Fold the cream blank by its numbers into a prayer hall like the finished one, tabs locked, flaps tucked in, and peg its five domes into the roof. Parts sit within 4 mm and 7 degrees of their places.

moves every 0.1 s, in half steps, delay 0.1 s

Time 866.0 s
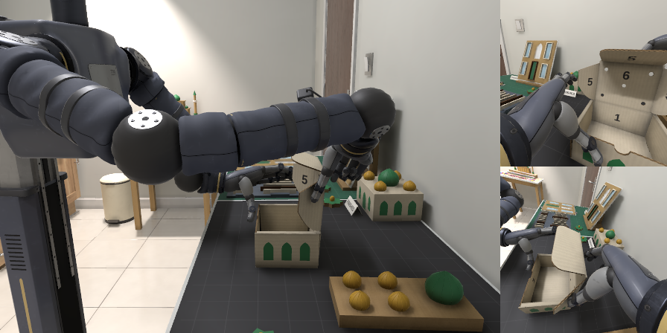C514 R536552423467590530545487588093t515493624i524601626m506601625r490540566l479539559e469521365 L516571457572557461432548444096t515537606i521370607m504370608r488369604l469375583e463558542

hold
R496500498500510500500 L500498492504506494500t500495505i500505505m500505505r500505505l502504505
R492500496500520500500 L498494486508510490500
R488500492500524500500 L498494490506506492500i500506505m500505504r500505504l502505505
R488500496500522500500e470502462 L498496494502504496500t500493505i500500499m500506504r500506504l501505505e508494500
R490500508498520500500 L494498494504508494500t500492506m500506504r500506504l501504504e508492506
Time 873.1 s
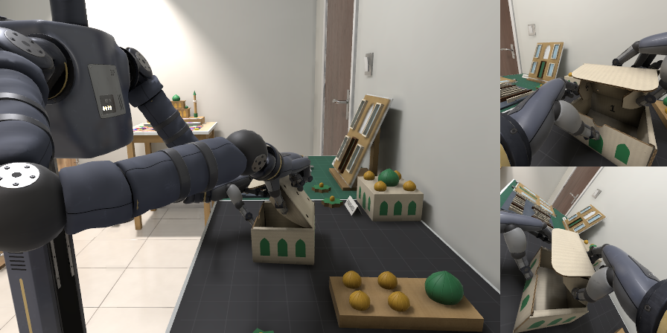C514 R520561432529589536545455577058t515511625i523591625m506579625r490541562l478540556e439532342 L509574452577556468438550439092t515506625i521399626m504399626r487398622l472400605e457565532

R500496496498490522500t500497500i500502500m500503500 L504500506496490502500t499516493i500488494m500486495r500487495l500488492e486510488
R498496494498490522500t500499500i501500500m500502500 L504502508496486504500t499517492i500484491
R498496494498488522500t500499500i501500500m500502500 L502502508496486504500t500514492i500487492l499492494e476516482
R498494494498488524500t500491500i501505501m500512500r500500502l501499501 L502500508494486504500t500506495i500497498e474516482
R498494494498490524500t500481498i501512499m500520500r500500503l500500502 L504500510494484504500t496501498i500503502e476514482
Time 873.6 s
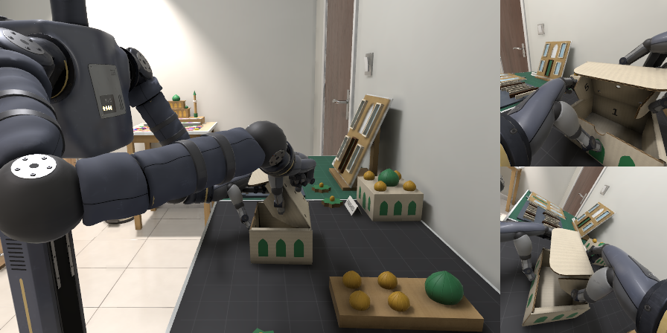C514 R519561431511593536546463581065t515508625i523596624m506582625r490541560l478541555e444530345 L510574454578557473443547433096t515522618i521385618m504386621r487386617l473390598e453568529

R496494498494494524500t500491500i501504501m500509500r500501503l500500502 L504500510494484504500t500500499l499497498e478512480
R494492502486500524500t500492500i501503500m500509500r500500502l500500502 L504500510496484504500t501501499e478512480
R494488504478506524500t500498501i501501500m500504500r500500502 L502500508496488502500t504501500e482510484
R494486506476510524500r500500502l500500501 L502500506t504501499
R494484506476510526500i501498500r500500502l500500501 Lt501500499
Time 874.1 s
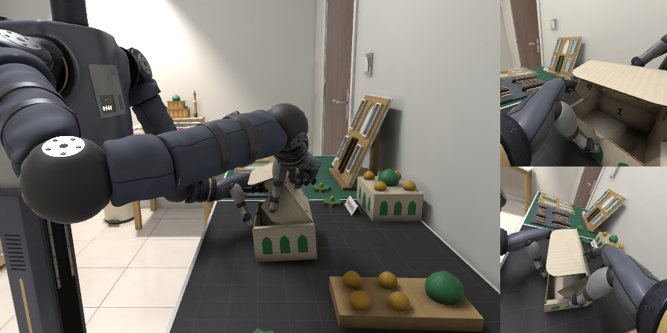C514 R517558430487595528550482585096t515492624i524609623m506600626r490541564l478540557e451525347 L510574456579559481451542423096t513523616i521386619m504385621r487385617l472387596e447571524

R496486506476510528500 L502498500500498500500t504500500l500501500
R496488506478510528500t500498500i500496501m500502500r500499501 Lt504500500
R494488504480510528500i500495502l501499501 Lt505500500
R490490504482514522500i500492503 L500500500t504499500
R484496506488522510500i500491503 Ll500500501
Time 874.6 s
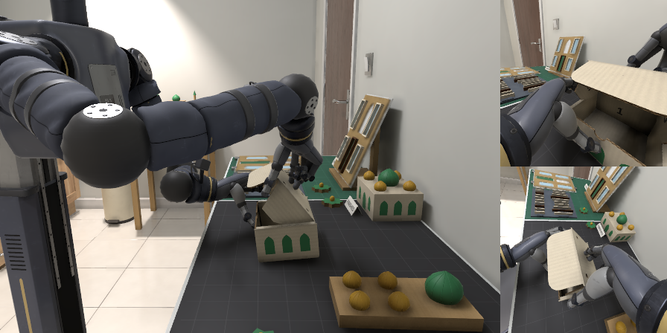C514 R515555431465593511559512580096t515491624i524609623m506603625r490540566l478540559e461517353 L511574457579559482452541423096t514523615i521386619m504385621r487385617l472388596e447571523

R480500506494528502500t500498500i500491503m500502500 Lt502499500
R478502506496530498500i499491503 Lt499499500
R482504508496526498500t500502501i499492502m500498500e488490484 Lt503499501
R490504508496520498500i499493502 Lt503499501
R498502508496516498500t500505501i500495501m500495500 Lt505499501l500499499
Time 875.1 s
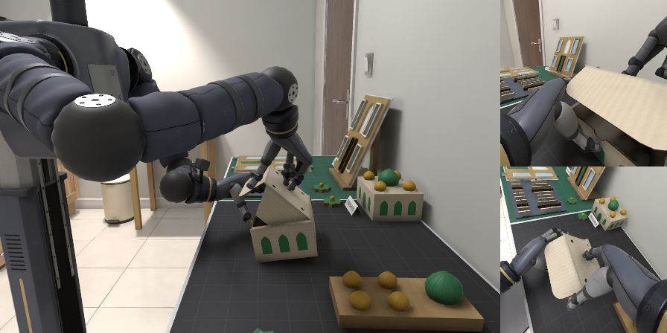C514 R511554433465593514575519563096t515490624i524601626m506604625r490540566l479539559e459515350 L510574457579558482452541423096t514522616i521386619m504385621r487385617l472388597e447571523

R500502508496514498500t500507502i500498501 Lt503499500
R498504508496514498500t500518503i500494501m500493501r500500497l500500498 Lt502499500
R498504510498514498500t501532501i499486501m500486500 Lt499499500
R498504510498516498500t501529500i499485502m500487500r500500497l501500497 Lt501499501
R498504510496516498500i500490501r500500497
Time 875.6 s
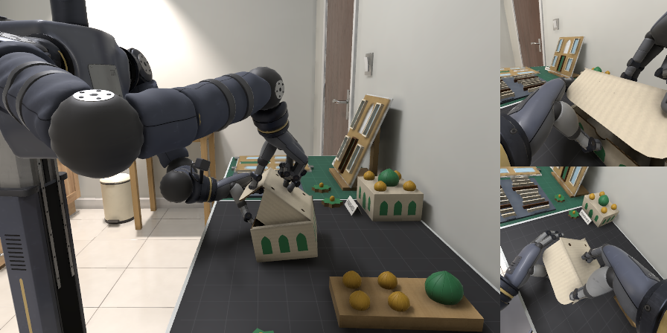C514 R511555435469594516584519551069t515509627i523594627m506593626r490540564l479539558e459514349 L510574457579558482452541423096t516520617i521386619m504385621r487385617l472389598e447571523

R498504508496518496500t500505498i500494499m500496499r500500497l501501498
R498502508496518496500t501513494i500480496m500483497r500500497l500500498
R498502508496520498500t500509495i501485497m500486498r500500499l500500499 Lt503500500
R498502510498520498500t499496499i501495499m500497500r500500502l500500501
R498502508498516498500t499477502i501512500m500513502l500500504 Lt503501500
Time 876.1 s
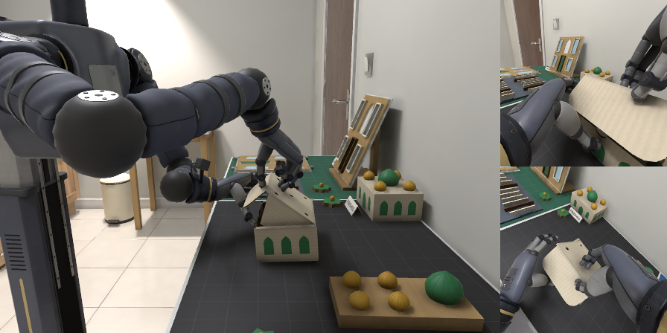C514 R510555437475595518592518535026t516532623i523574625m506573624r491540560l479539554e460514350 L511574457579558482452541422096t517520618i521386619m504385621r487385617l472389598e447571523

R498502504498508498500t499472502i501516500m500517501r499501504
Ri500513500m500514501r499501503l500500504
Ri500506500m500510500r500500502l500500502
Rr500500502 Lt500500501
Rm500501500
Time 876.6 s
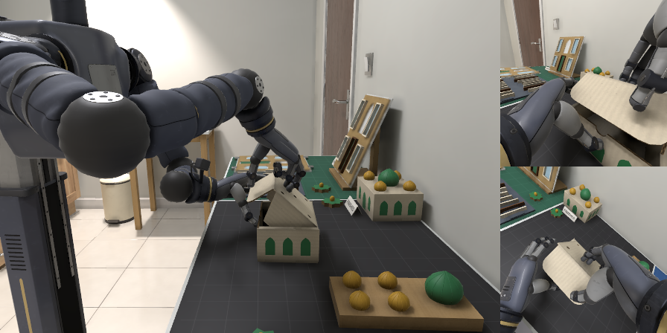C514 R510555438478596519595517528071t515504624i524590626m506592625r490540565l479539559e460515351 L511574457579558482452541422096t519521618i521386619m504385621r487385617l472389598e447571523

Rm500497500
R502502498510502504500 Lt499500500
R502502496520504508500i500499500
R502502496526504510500m500499500
R500504496526502508500t500503500i500497500m500496500 Lt499500500l500499499
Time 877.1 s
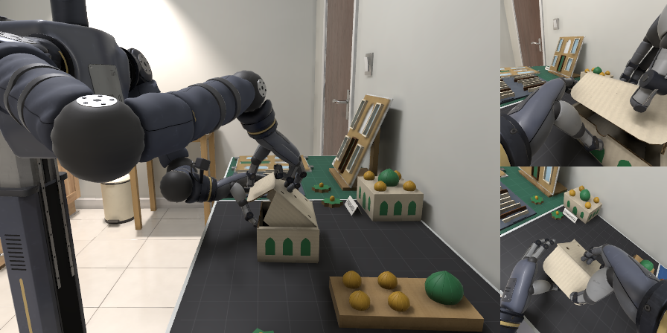C514 R511555438475593526595517527072t515503624i524590626m506591625r490540566l478539560e458516349 L510574457579558482452541422096t519521618i521386619m504385621r487385617l472389598e447571523

R500508498520500496500t500507500
R502514500512498480500t501518499i499493500m500491499r500500497l500500498
R500516502508498470500t502529496i499486499m500485498l501500497 Lt499500500
R500514500506498468500t501517499i499491500m500491500r500500497 Ll499497498
R500512500506496470500t499490501i501501500m500499501r500500502l500500502
